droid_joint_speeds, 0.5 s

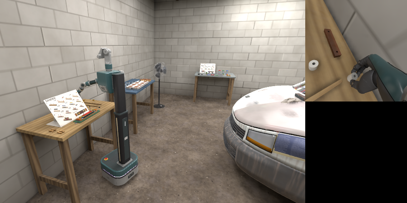R joints 75 11 -93 55 90 -40 -14, 671 86 61, -1 1 -100, 59 81 0, 12, tips 15 32 124, 24 61 126, 6 58 125, -10 40 58, -21 40 52. Torso joints 785. Base. Camera -1401 1120 768, 58 -75 -33, -79 -61 0

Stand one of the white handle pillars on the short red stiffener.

[0.08, 0.28, 0.08, 0.68, 0.18, -0.26, -0.41, 1.00, -0.001, 0.004, -0.002, 0.000, -0.003, -0.002, 0.000, 0.000, 0.000, -0.001, 0.004, -0.003, -0.001, 0.002, -0.002, -0.001, 0.000, 0.000, 0.000]
